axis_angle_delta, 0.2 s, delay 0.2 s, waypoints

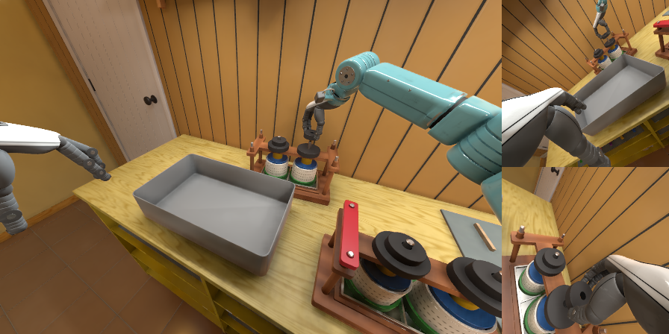R 693 -297 240, -1 -2 -100, 100 9 -1, 45, tips 15 15 125, 21 75 126, 4 75 125. L 403 240 303, 1 0 -100, -89 45 -1, 94, tips 15 8 124, 21 -101 126, 4 -101 126. Base. Head -8 36. Camera 185 -12 484, 80 -11 -59, -14 -99 0

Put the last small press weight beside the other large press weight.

right position: -0.1 -0.1 -0.3; rotation: -0.36 0.13 0.92 0.4; gripper: 3.1; thumb: 0.1 1.9 -0.3; index: -0.1 -1.2 -0.2; middle: 0.0 -0.5 -0.1
left position: -0.1 0.1 0.0; gripper: 9.4; thumb: 0.0 0.0 0.0; index: 0.0 0.0 0.0; middle: 0.0 0.0 0.0
base: 0.0 0.0 0.0
